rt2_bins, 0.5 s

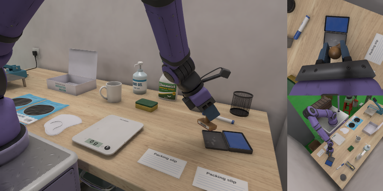R 649 -560 117, 35 -54 -77, -84 -55 0, 30. Camera 62 -623 372, 83 44 -35, 48 -88 3

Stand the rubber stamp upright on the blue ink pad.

0 145 95 127 129 128 59 255
